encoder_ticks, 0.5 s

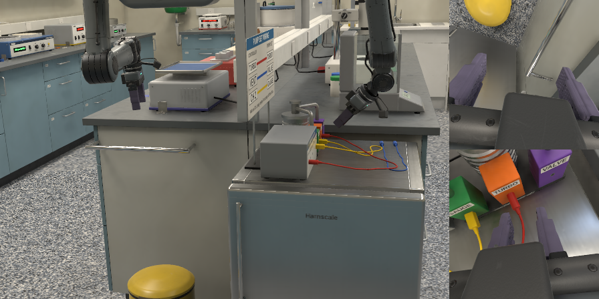R joints 9 81 -74 78 -8 42 25, 250 -503 97, 25 62 -74, 93 -38 0, 32. L joints -23 -4 0 121 4 -94 89, 317 225 154, 8 -7 -99, 99 8 7, 94. Torso joints 670. Base. Camera -1777 -414 562, 95 15 -27, 14 -99 -3
2146,2971,1206,2931,1959,2526,2332,32,1791,2001,2049,3429,2099,975,3055,94,670,0,0,2048

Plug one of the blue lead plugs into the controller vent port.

1965,2956,1193,2878,2443,2349,2849,32,1792,2002,2048,3429,2099,975,3056,94,670,0,0,2048
